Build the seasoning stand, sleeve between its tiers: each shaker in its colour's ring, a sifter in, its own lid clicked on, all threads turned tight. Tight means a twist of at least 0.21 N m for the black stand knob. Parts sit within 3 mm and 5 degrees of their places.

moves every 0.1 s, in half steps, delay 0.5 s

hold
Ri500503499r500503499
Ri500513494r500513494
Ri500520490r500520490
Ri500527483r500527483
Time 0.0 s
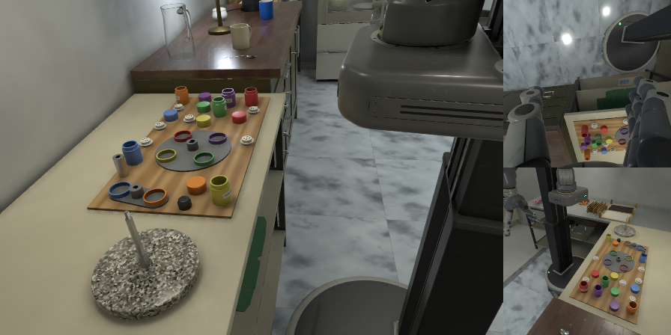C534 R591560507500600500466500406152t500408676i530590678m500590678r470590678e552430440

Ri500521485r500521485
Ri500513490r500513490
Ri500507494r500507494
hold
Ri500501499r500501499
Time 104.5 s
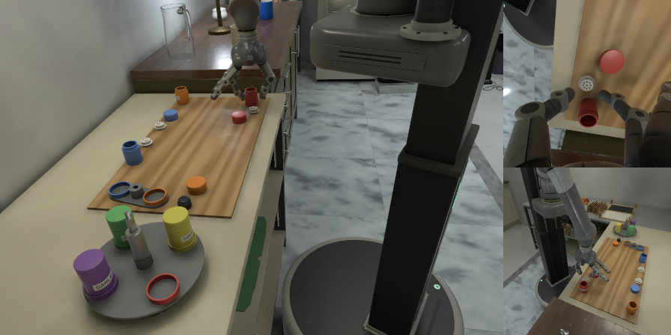C534 R493613525500600499400500501042t500466676i530624657m500531678r470624658e537456518

R500532500t500506500m500495500
R500524500502500500500t500505500m500497500
R502518500t500504499i500498501m500495499r500499500
R498508500t500504500i500500499m500496500r500501499
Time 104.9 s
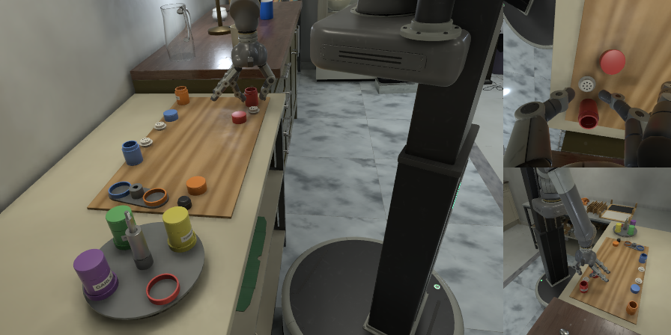C534 R493616525500600499400500501042t500466676i530624657m500531678r470624658e534459519

Rt500504500i500501499
Rm500497501
Rt500501500m500499500
Rt500503499i500497503m500493498r500500499
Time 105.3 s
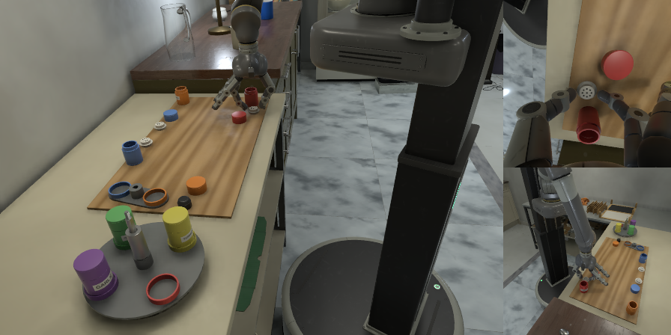C534 R493623525500600500400500501035t500470676i530624657m500528678r470624658e530463519

Ri500493506r500498502
R500498500t500505499i500493506m500493498r500497502
R502490500i500493505m500493498r500498501
R501478504t500506498i500493505m500493498r500498501
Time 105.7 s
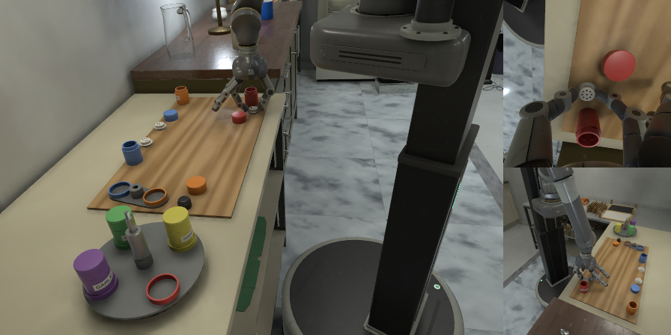C534 R493624525500600500400500501028t500473676i530625657m500525678r470623659e529463519

R500460508t500507498i500492505m500491497r500499500
R496446516t500508498i500492505m500490497r500501499e547470501
R497432530i500493505m500489497r500502499
R495434544t500508497i500494504m500487496r500502498
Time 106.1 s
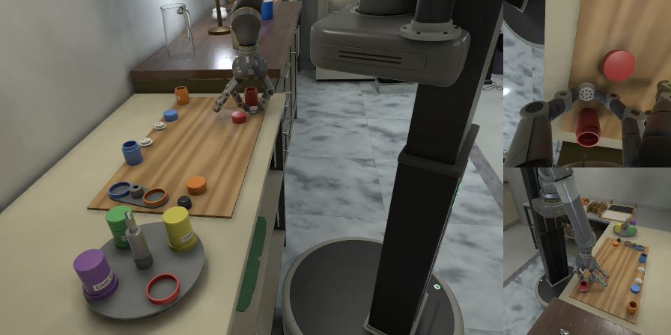C534 R493623525500600500400500501025t500474675i530619662m500522677r470619662e529463519

R494458556t500509497i500493504m500485495r500501499
R494486558t500510497i500494503m500484495r500498501
R494500548i500493503r500493504
R497504530
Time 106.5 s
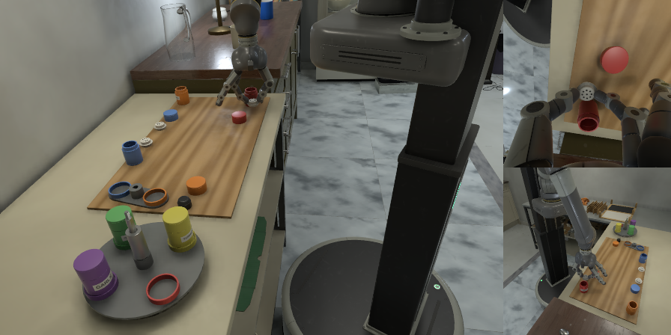C534 R493615527500600500400500500024t500475675i530610668m500522677r470610669e536458518

R499502512t500511497i500495502m500484494r500493504
Ri500497502r500493504
R500500500
hold
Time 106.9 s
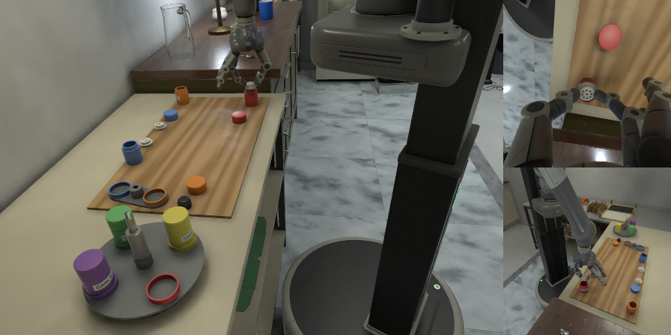C534 R491606540500600500400500501023t500475675i530601673m500522677r470610669e545456521

R500502500
R500508500i500499500r500498501
R500514500
R500516500
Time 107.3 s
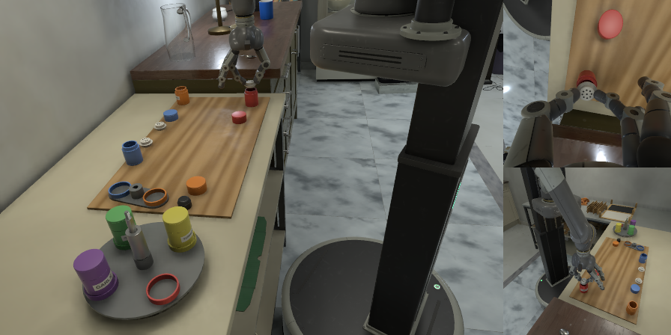C534 R491606542500600500400500501023t500476676i530596676m500522678r470601674e546457522

R500514500
R500512500
R500510500t500507498m500489497
R500506500t500502499m500497499
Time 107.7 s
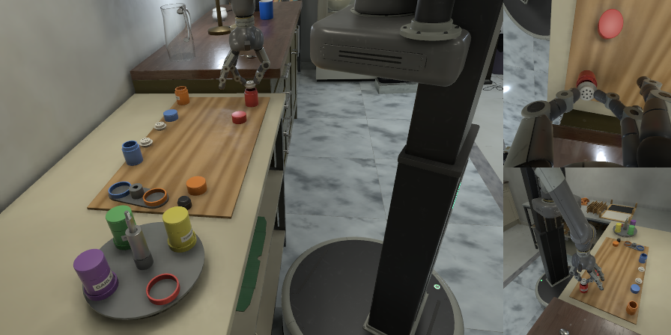C534 R491607542500600500400500501023t500476676i530595676m500522678r470598675e545458522

R500504500t500499500m500501500
Rt500498500m500503500
Rt500497500m500504500
Rt500495500i500504498m500506500r500503498
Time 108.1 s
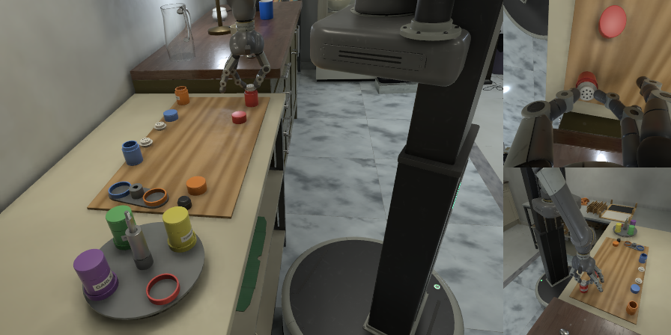C534 R491610542500600500400500501023t500476676i530594676m500522678r470598676e544460523

Rt500493500i500515492m500507501r500515491
Rt500494500i500517491r500520488
Rt500497500i500520487m500502501r500516489
R500490498i500516489r500512490
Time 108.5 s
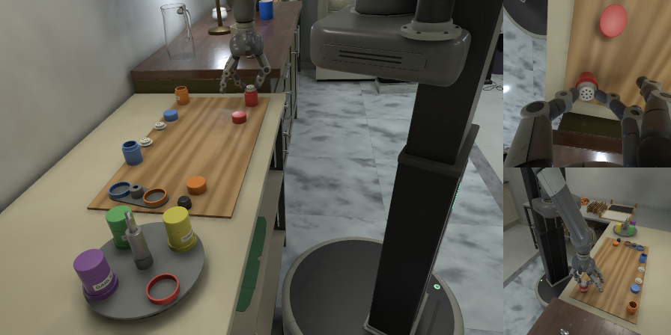C534 R491611542500600500400500501027t500473676i530594676m500524677r470598676e544460523

R499476496t500499500i500511492m500502500r500508493
R496464484t500491500i500506495m500510500r500506495
R490458467
R481472444r500502499
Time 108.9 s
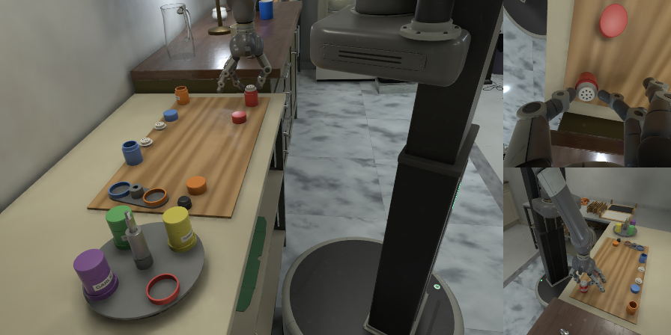C534 R491611542500600500400500501040t500467676i530609668m500531678r470614666e543460523

R476494424i500503497e471482474
R471512417t500498500i500504496e458494477
R471524417
R477532426
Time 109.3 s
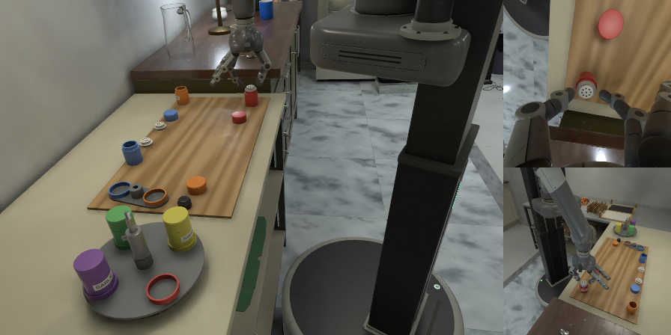C534 R491607541500600500400500501046t500465676i530623658m500534679r470623658e545457521

R483538442i500503497
R489536462
R494528476
R497516487
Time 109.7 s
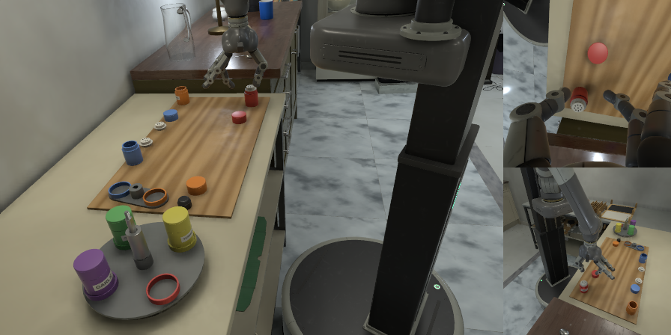C534 R485605524500600500400500501059t500458676i530622660m500540678r470625657e535452514

Ri500503497
hold
hold
R498518501i500503497
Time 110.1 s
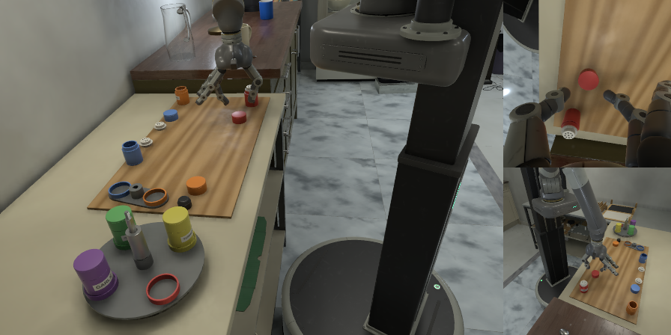C534 R481613513500600500400500501059t500458676i530621660m500540678r470625657e525456511

R498536501
R498540500i500503497
R500532500t500504500i500506495m500495500
R500524500t500512500m500488500
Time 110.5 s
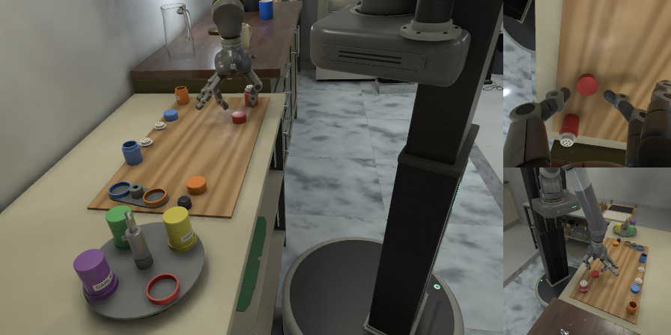C534 R481614511500600500400500501059t500458676i530620661m500540678r470625657e525456511

R502518500t500507499i500504496m500489498r500499501
R500510500t500502500i500503497m500497500r500500499
R500504500t500506499i500501499m500491498r500499500
Rt500516496i500495504m500476493r500497503
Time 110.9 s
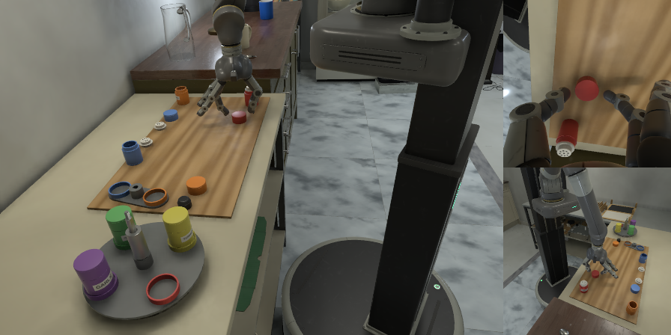C534 R481621512500600500400500501059t500458676i530618663m500540678r470625657e520462512

Rt500526492i500493506m500462485r500496504
Rt500527490i500492506m500461483r500494505
Rt500526491i500492506m500462484r500492506
R500498500t500523493i500492506m500465487r500493505
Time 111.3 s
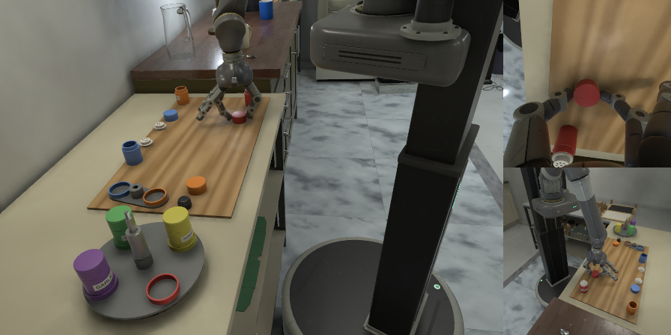C534 R481624512500600500400500501045t500464676i530623658m500533678r470624657e518463512

R501490502t500522493i500492505m500466487r500495504
R503480505t500521494i500492505m500467488r500495503
R505466514i500492505m500468488r500497502
R508452527i500492505
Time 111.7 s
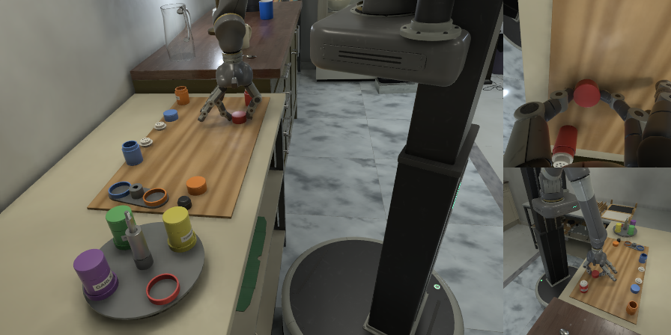C534 R481624512500600500400500501041t500466675i530616664m500531678r470616665e518463512

R515442547i500492504
R521440565e582474526
R526444579
R527454581t500520494i500497501m500469489
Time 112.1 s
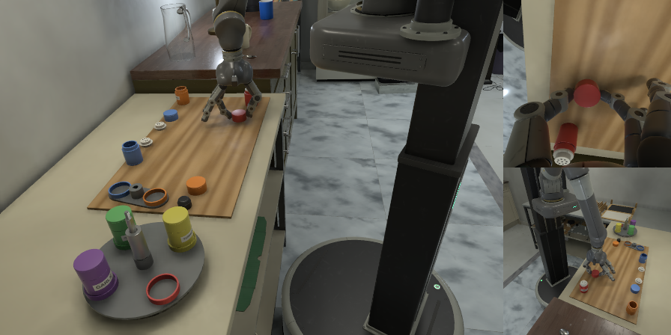C534 R481622512500600500400500501041t500466675i530607670m500531678r470609670e519462512

R524470576
R522486567
R517500549
R511508532
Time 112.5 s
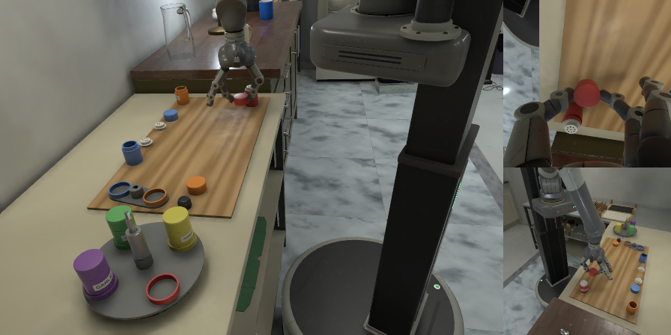C534 R485608524500600501400500500041t500466675i530597675m500531678r470605672e537454516

R504508516
hold
hold
hold
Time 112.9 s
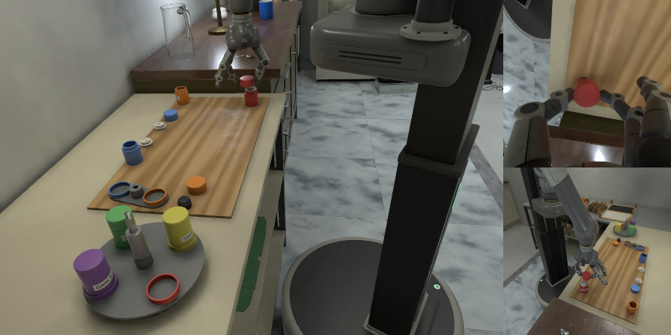C534 R490603540500600500400500500041t500466675i530595676m500531678r470605672e546455520

R500512498
R501524496
R500526498
R500524500
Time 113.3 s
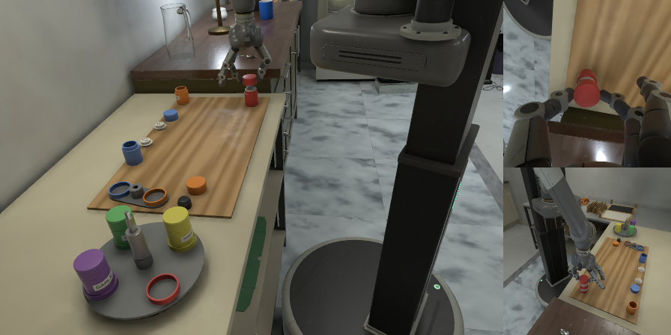C534 R491604543500600500400500501041t500466675i530595676m500531678r470605672e547456521

R502522500
R500518500
R500516500
R500514500
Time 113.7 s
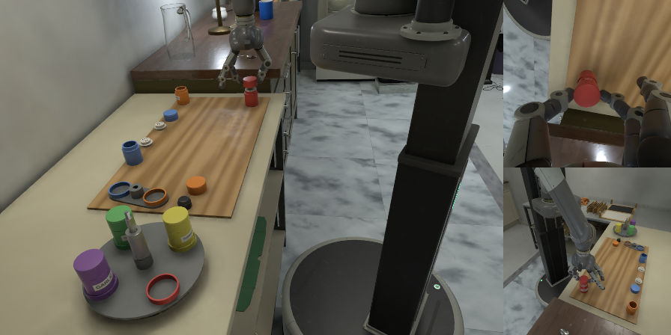C534 R491607542500600500400500501041t500466675i530595676m500531678r470605672e545457522

R500516500
R500520500
hold
Rt500522494m500468488
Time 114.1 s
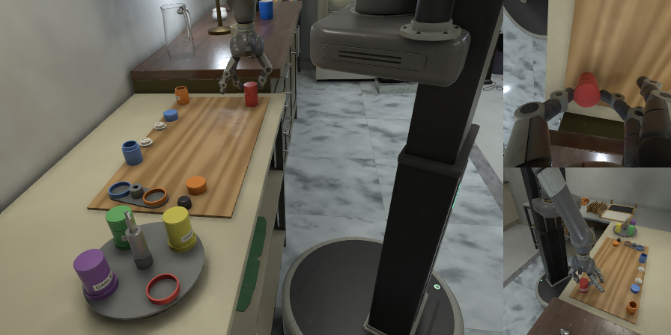C534 R491612542500600500400500501041t500466675i530595676m500531678r470605672e543460524

R500506498t500523493m500466487
R500496498
R500488500
R502480500
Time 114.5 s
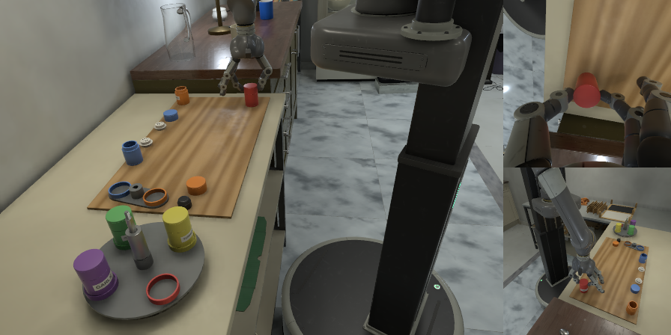C534 R491613542500600500400500501041t500466675i530595676m500530677r470605672e543461524

R502484500
hold
R498500500
hold
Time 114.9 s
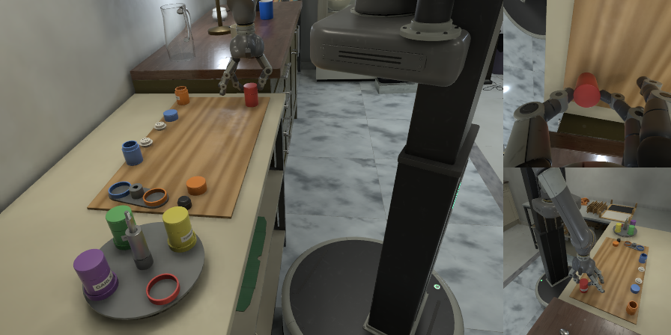C534 R491611542500600500400500500041t500466675i530595676m500531677r470605672e543460523

hold
hold
R499492494
R498482485500498500500
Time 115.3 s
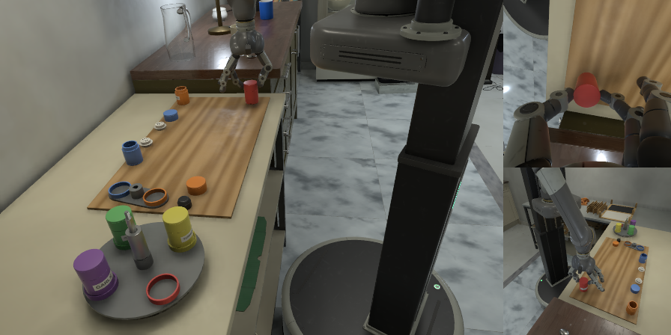C534 R491610542500600500400500501041t500466675i530595676m500531677r470605672e544459523

R496472468500496500500e506478485
R492468451500494500500
R487472427500492500500
R480478406498488500500
R478484396498486500500
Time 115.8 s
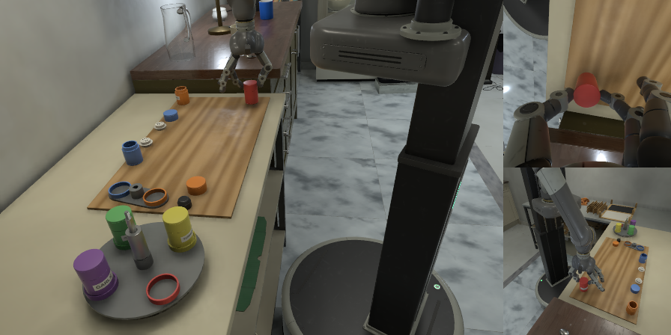C534 R491608541500600500400500500041t500466675i530595676m500531677r470605672e544457522

R480486396500486500500
R482488397500488500500
R481488394498488500500e467482459
R481488394498486500500e467484459
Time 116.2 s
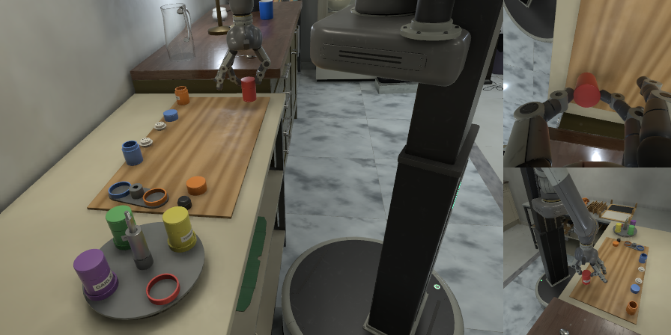C534 R489602528499600500400499495041t500466675i530595676m500531677r470605672e542450515

R480488396500486500500e465484456
R481488394500486500500
R481488394498488500500
R481488394498488500500
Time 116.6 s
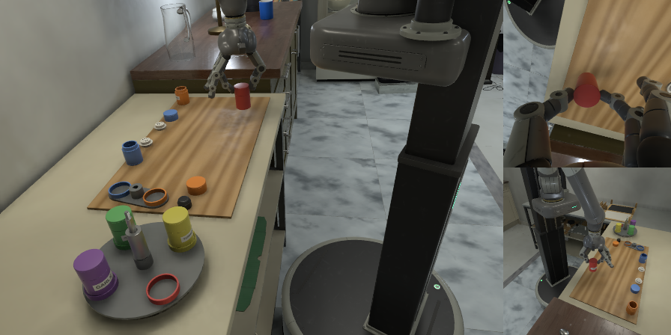C534 R484599505499600500401500485041t500466675i530595676m500531677r470605672e533444504

R480488396498486500500
R480488396500486500500
R481488394500486500500
R481488394498486500500e466504461
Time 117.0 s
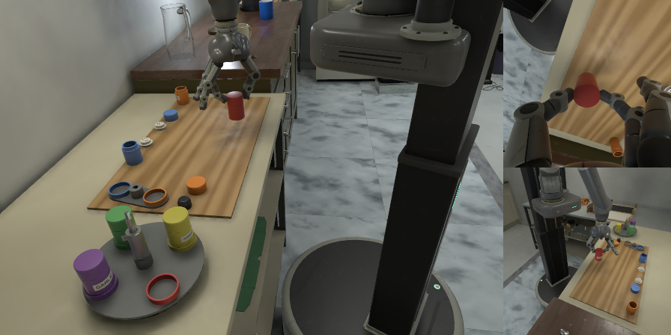C534 R480597485499600501403500476041t500466675i530595676m500531677r470605672e527441496

R480488396498488500500e468508463
R480490396498488500500e467508459
R481488394498486501500e467510457
R480488396500486500500e467510457
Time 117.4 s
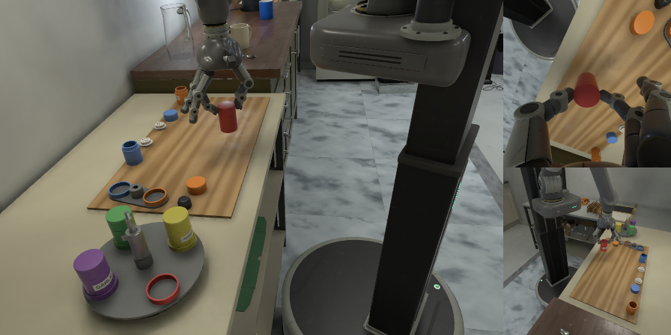C534 R475594459500600500406500465041t500466675i530595676m500531677r470605672e517439482

R480488396500486500500e466514454
R480488396498488500500e466516453
R481488394498488501500e469516451
R481488394500486502500e469520451
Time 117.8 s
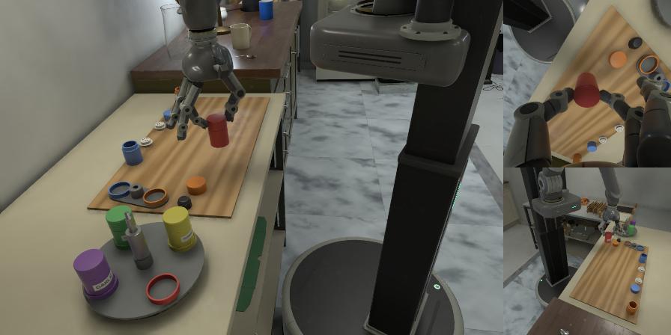C534 R471592436500600500410500456041t500466675i530595676m500531677r470605672e510441473

R482488397500486502500
R480488396498486500500
R480488396498486500500
R480492396500486502500
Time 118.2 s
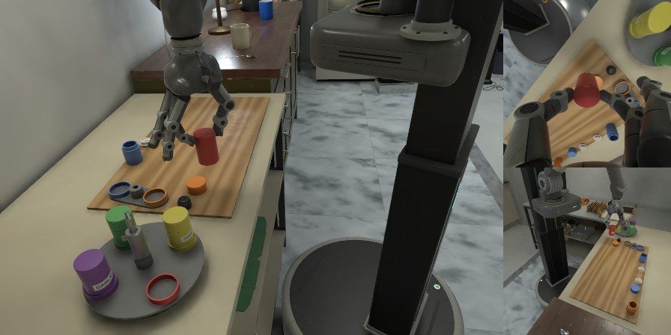C534 R467589416500600500414500448041t500466675i530595676m500531677r470605672e504443465

R481494394500488502500
R481498394500488502500
R480504396500486502500e473546436
R481520401498486501500
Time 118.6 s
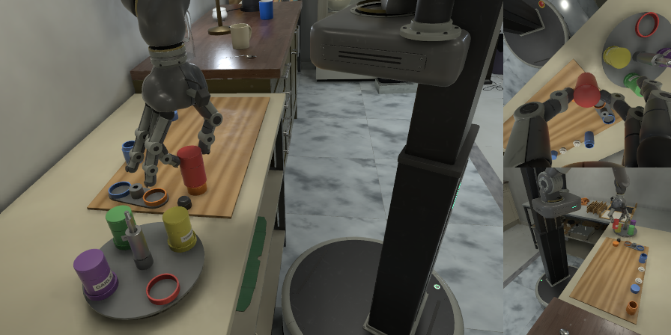C534 R462586390500600500421500438041t500466675i530595676m500531677r470605672e496450451

R483536409498488500500
R485546426500490502500
R490548442500492502500
R495540462
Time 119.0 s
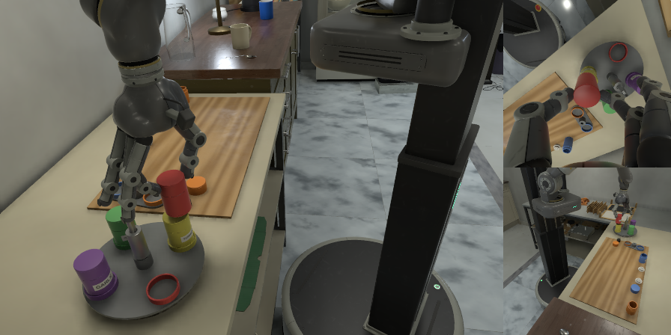C534 R458586369500600500427500432041t500466675i530595676m500531677r470605672e491455439

R495528478498498501500
R496514491
hold
hold
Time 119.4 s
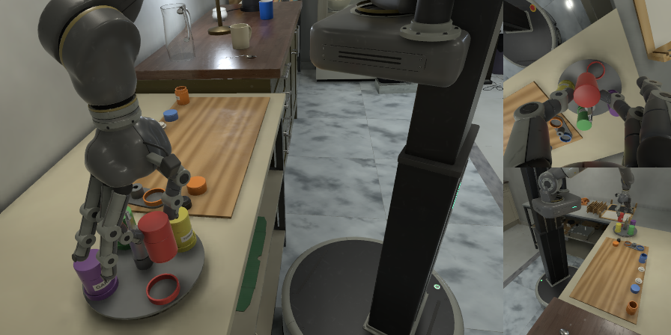C534 R454594348500600500434500425041t500466675i530595676m500531677r470605672e485471422

hold
hold
R500510502
R501520504
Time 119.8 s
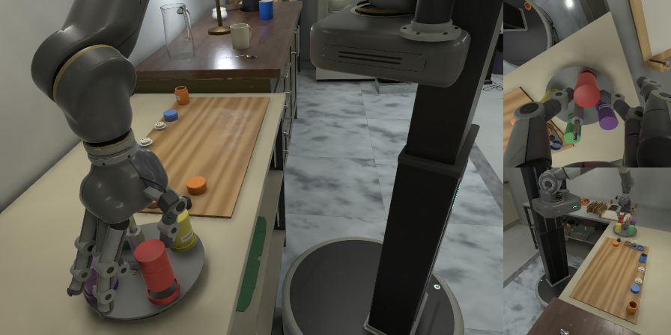C534 R453599343500600500435500424041t500466675i530595676m500531677r470605672e484475419

R501522504
R500518502
R500514500
R500512498
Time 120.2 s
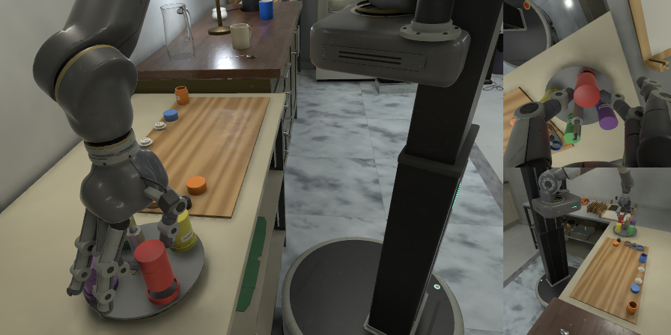C534 R453599343500600499435500424041t500466675i530595676m500531677r470605672e484475419

R500514500
R502514500
R502508500
hold
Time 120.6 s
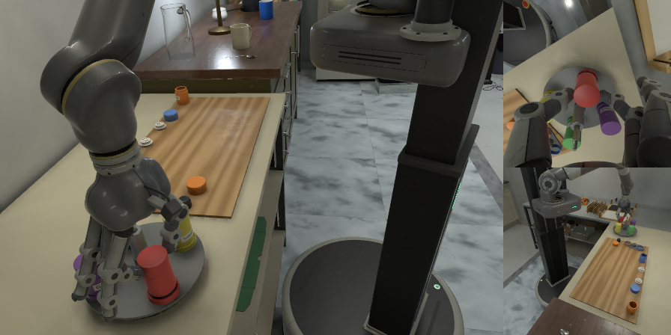C534 R453604344500600500435500424041t500466675i530595676m500531677r470605672e483477419

hold
R500500500t500512497m500482495r500501499
Rt500499500m500499500r500501500
Rt500498500m500501500r500501500
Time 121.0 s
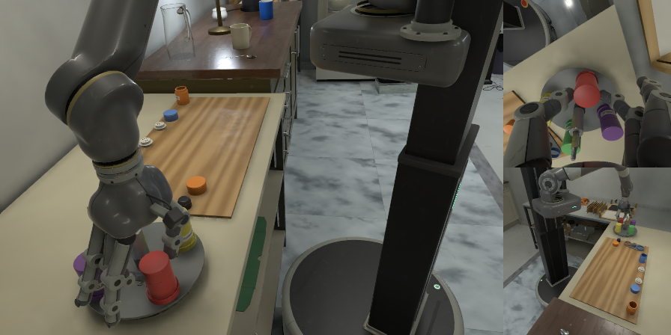C534 R453607344500600499435500424041t500466675i530595676m500531677r470605672e482479418

R500500500t500498500m500502500
Rt500497500m500503500
Rt500495500i500508496m500506500r500505496
Rt500494500i500516491m500506500r500512491
Rt500497500i500517490m500504500r500510493
R500492500i500516490r500516487
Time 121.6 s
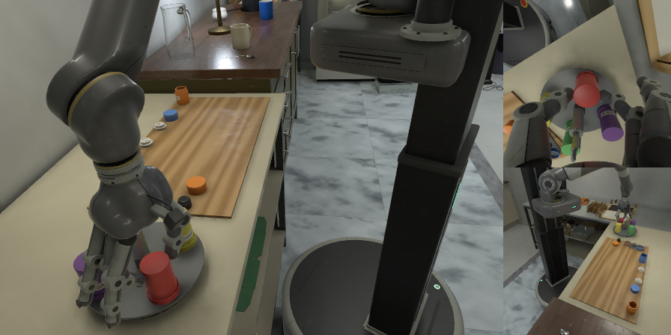C534 R453607344500600499435499424046t500463675i530595676m500533678r470606672e482479418

R500476500i500512492r500513490
R500458502i500510492r500509493
R499440506i500507494e508468518
R490432522502498500500t500504501m500495500r500505495e509462531
R477438550502496500500
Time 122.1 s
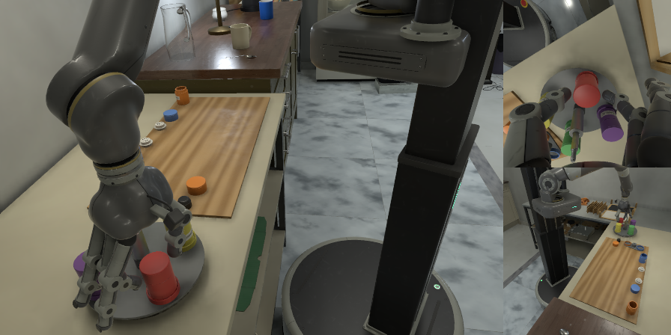C534 R453607344500600499435500424057t500458675i530611667m500539678r470611668e483479418

R470448573500496498500t500504500m500495500
R465458584500494498500t500501500m500499500
R462474587500494498500t500506499i500498502m500492499r500504497
R459496589500494498500t500502500i500501500m500498500r500505495
